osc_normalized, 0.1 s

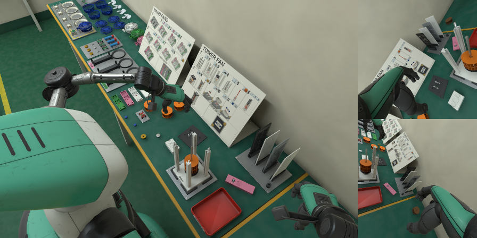R 448 -363 333, 0 1 -100, 84 54 1, 66, tips 15 6 124, 24 87 125, 7 87 125, -10 40 66, -21 39 60. L 490 175 229, 7 10 -99, -84 54 0, 66, tips 15 -6 124, 24 -87 125, 6 -87 125, -10 -40 66, -21 -39 59. Base. Camera 102 -333 985, 38 48 -79, 76 -65 -4

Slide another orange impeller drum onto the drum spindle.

[0.000, 0.000, 0.000, 0.000, 0.000, 0.000, -0.39, 0.000, 0.000, 0.000, 0.000, 0.000, 0.000, 0.000, 0.000, 0.000, 0.000, 0.000, 0.000, 0.000, 0.000, 0.000, 0.042, 0.101, -0.086, -0.001, -0.011, -0.056, -0.37, 0.000, 0.000, 0.000, 0.000, 0.000, 0.000, 0.000, 0.000, 0.000, 0.000, 0.000, 0.000, 0.000, 0.000, 0.000, 0.000, 0.000, 0.000]
